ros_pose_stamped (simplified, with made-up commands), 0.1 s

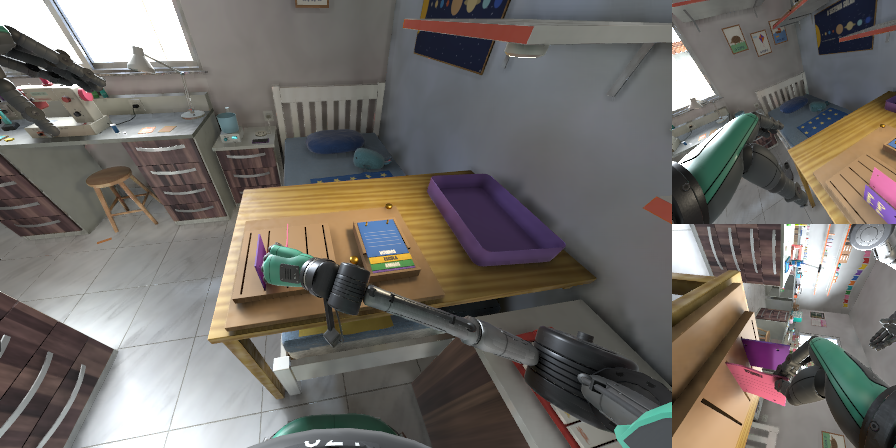R 426 108 138, 82 17 -55, -12 98 13, 0, tips 15 38 124, 24 49 125, 6 50 125, -10 40 60, -21 39 54. L 491 387 455, 25 -42 -87, -95 6 -30, 96, tips 15 12 123, 21 -106 124, 4 -106 125, -13 -107 122, -28 -104 102. Base. Head -2 41. Camera 104 -2 555, 73 -2 -69, -3 -100 0
right_pose: {position: {x: 0.4262, y: 0.1082, z: 0.1385}, orientation: {x: -0.022, y: 0.880, z: 0.087, w: 0.466}}
right_gripper: {position: 0.0000}
right_thumb: {thumb_x: 0.0146, thumb_y: 0.0383, thumb_z: 0.1238}
right_index: {index_x: 0.0236, index_y: 0.0491, index_z: 0.1253}
right_middle: {middle_x: 0.0061, middle_y: 0.0504, middle_z: 0.1253}
right_ring: {ring_x: -0.0095, ring_y: 0.0397, ring_z: 0.0596}
right_little: {little_x: -0.0209, little_y: 0.0392, little_z: 0.0541}
left_pose: {position: {x: 0.4910, y: 0.3869, z: 0.4555}, orientation: {x: 0.638, y: -0.728, z: 0.247, w: 0.045}}
left_gripper: {position: 0.0960}
left_thumb: {thumb_x: 0.0150, thumb_y: 0.0120, thumb_z: 0.1231}
left_index: {index_x: 0.0211, index_y: -0.1057, index_z: 0.1242}
left_middle: {middle_x: 0.0040, middle_y: -0.1062, middle_z: 0.1253}
left_ring: {ring_x: -0.0126, ring_y: -0.1069, ring_z: 0.1215}
left_little: {little_x: -0.0281, little_y: -0.1044, little_z: 0.1022}
base: {forward: 0.0000, left: 0.0000, turn_left: 0.000}
head: {pan: -0.030, tilt: 0.711}

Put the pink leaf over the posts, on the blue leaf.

right_pose: {position: {x: 0.4263, y: 0.1061, z: 0.1601}, orientation: {x: -0.026, y: 0.881, z: 0.079, w: 0.465}}
right_thumb: {thumb_x: 0.0213, thumb_y: 0.0780, thumb_z: 0.1009}
right_index: {index_x: 0.0170, index_y: 0.0281, index_z: 0.1142}
right_middle: {middle_x: 0.0041, middle_y: 0.0298, middle_z: 0.1120}
right_ring: {ring_x: -0.0095, ring_y: 0.0407, ring_z: 0.0573}
right_little: {little_x: -0.0206, little_y: 0.0391, little_z: 0.0525}
left_index: {index_x: 0.0211, index_y: -0.1056, index_z: 0.1243}
base: {forward: 0.0000, left: 0.0002, turn_left: 0.000}
